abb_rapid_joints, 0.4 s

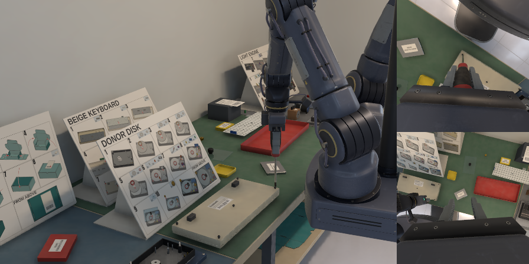R joints 52 -27 26 104 8 72 -39, 327 -328 463, 39 5 -92, 15 -99 1, 38. L joints -45 44 6 111 -25 43 -93, 297 -77 172, 0 0 -100, -27 96 0, 29. Torso joints 589. Base. Camera -45 1360 754, 36 -87 -34, -93 -37 -2
T_ROB_R: MoveAbsJ [51.9,-27.1,25.7,104.2,7.8,72.5,-39.2], vmax, fine, tool0;
T_ROB_R: g_MoveTo 38.3;
T_ROB_L: MoveAbsJ [-45.2,44.5,5.8,111.2,-25.0,42.9,-93.2], vmax, fine, tool0;
T_ROB_L: g_MoveTo 28.8;
Set_torso [588.5];
Set_base [0.0,0.0,0.0];

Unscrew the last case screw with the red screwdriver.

T_ROB_R: MoveAbsJ [51.9,-27.1,25.7,104.0,7.8,72.7,-39.2], vmax, fine, tool0;
T_ROB_L: MoveAbsJ [-37.8,45.9,15.4,111.0,-34.2,45.4,-128.5], vmax, fine, tool0;
T_ROB_L: g_MoveTo 0.5;
Set_torso [587.6];
